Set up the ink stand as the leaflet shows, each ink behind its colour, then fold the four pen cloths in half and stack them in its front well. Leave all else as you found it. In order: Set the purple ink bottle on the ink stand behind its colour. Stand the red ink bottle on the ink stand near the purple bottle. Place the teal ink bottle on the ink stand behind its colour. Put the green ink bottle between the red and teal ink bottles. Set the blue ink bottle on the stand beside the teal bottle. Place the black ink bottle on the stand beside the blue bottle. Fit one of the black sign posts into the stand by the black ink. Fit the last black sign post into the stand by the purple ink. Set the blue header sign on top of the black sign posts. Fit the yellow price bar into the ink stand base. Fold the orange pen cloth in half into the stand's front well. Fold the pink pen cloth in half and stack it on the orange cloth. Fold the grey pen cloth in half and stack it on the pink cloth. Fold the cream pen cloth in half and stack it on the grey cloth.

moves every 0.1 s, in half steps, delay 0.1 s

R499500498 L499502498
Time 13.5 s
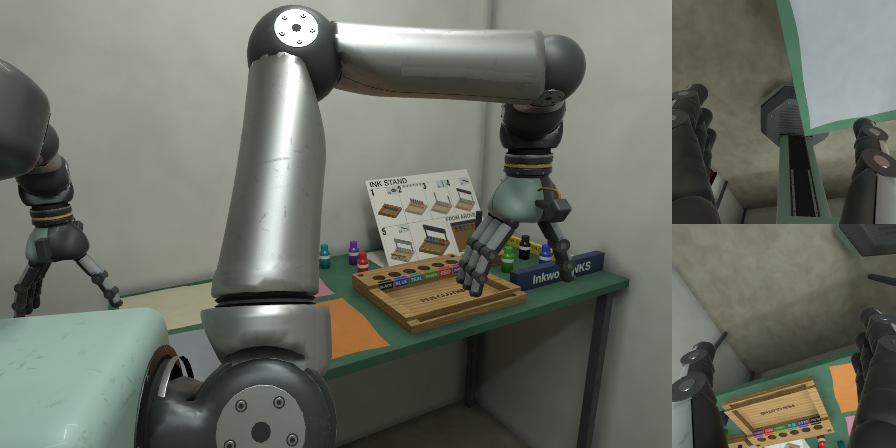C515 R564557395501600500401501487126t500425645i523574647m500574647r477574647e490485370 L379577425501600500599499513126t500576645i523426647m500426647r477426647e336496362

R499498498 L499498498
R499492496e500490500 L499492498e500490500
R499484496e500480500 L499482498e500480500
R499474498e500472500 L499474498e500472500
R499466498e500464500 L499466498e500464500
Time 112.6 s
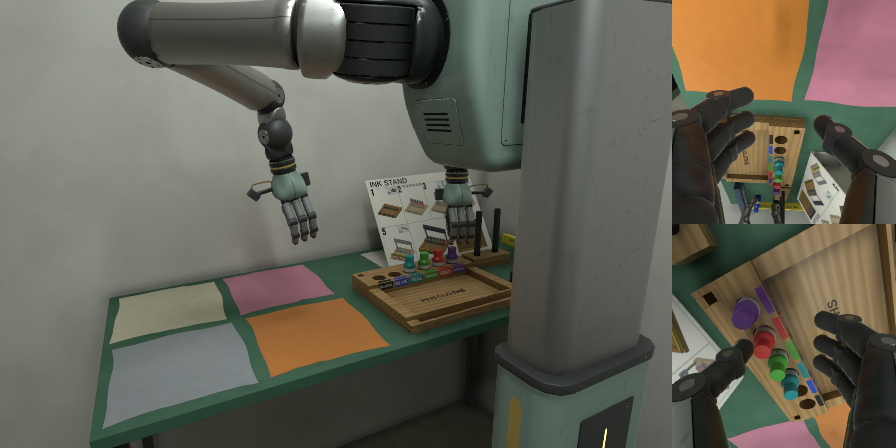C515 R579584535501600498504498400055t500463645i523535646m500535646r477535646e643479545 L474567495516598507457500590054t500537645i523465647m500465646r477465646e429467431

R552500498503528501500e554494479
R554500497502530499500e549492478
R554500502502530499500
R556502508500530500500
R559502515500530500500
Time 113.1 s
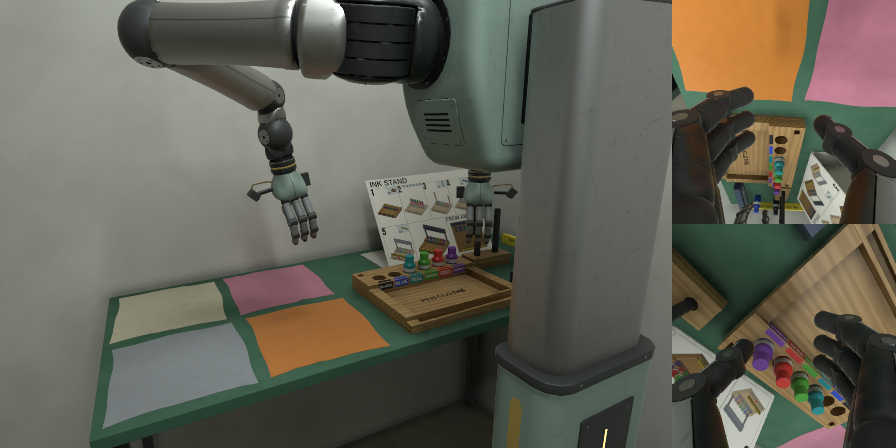C515 R594584535500600500476500403055t500463645i523535646m500535646r477535646e659478538 L474567495516598507457500590054t500537645i523465647m500465646r477465646e429467431

R560504519500530500500
R560504519500530500500
R558504520500530500500
R558506520501530497500
R560506519501530497500
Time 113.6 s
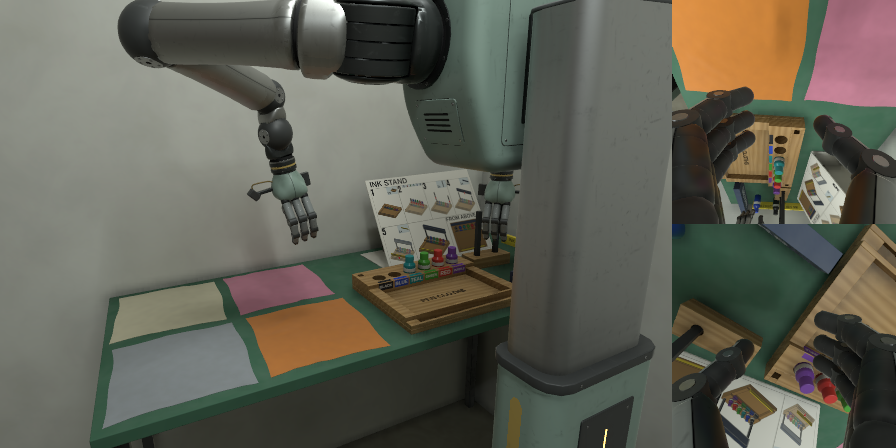C515 R610584540499600499449499414055t500463645i523535646m500535646r477535646e675479528 L474567495516598507457500590054t500537645i523465647m500465646r477465646e429467431

R560504519500530500500
R560504519500530500500
R561506521500530500500
R558506520500528500500
R560506519500528500500
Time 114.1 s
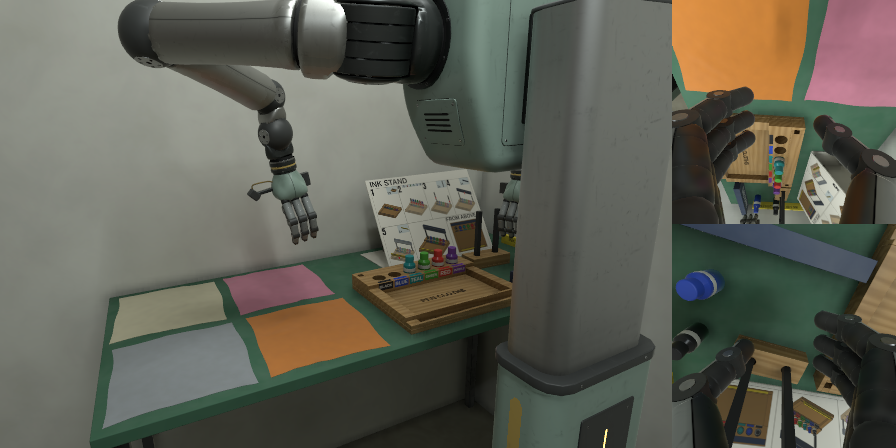C515 R627585546499600500426499432055t500463645i523535646m500535646r477535646e685479517 L474567495516598507457500590054t500537645i523465647m500465646r477465646e429467431

R563506522502528499500
R566510525501526497500
R570518528499520498500
R570528528500516500500
R550550520500510500500
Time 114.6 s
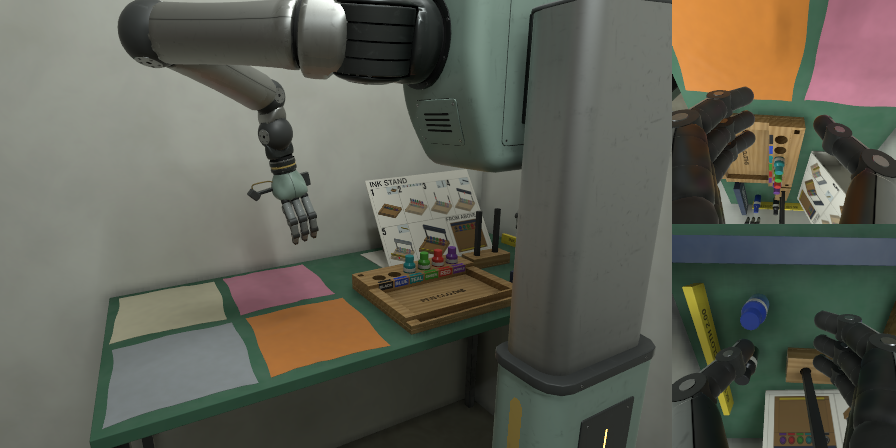C515 R645588553500600499412500452055t500463645i523535646m500535646r477535646e691479509 L474567495516598507457500590054t500537645i523465647m500465646r477465646e429467431

R529568511500506500500
R510568503502502499500
R502558499
R499542496
R499530496
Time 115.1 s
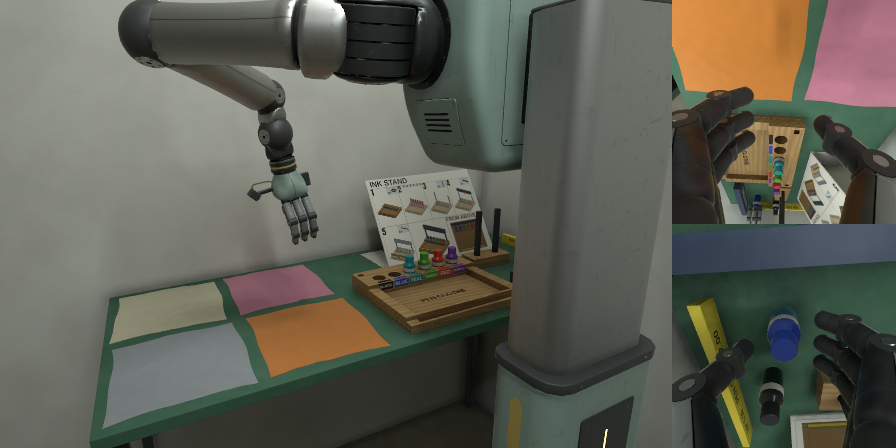C515 R653603556500600499410500457055t500463645i523535646m500535646r477535646e688482514 L474567496516598507457500590054t500537645i523465647m500465646r477465646e429467431

R501516497
hold
hold
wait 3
R497500499
hold
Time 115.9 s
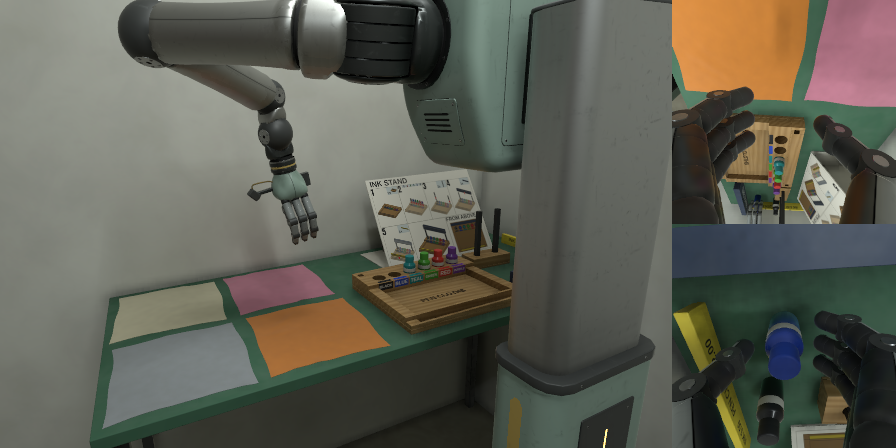C515 R653607556500600500410500457055t500463645i523535646m500535646r477535646e687484515 L474567495516598507457500590054t500537645i523465647m500465646r477465646e429467431

R499502498
hold
hold
R502500495t500504500i500497500m500497500r500497500
R506498494t500505500i500495500m500495500r500495500
Rt500505500
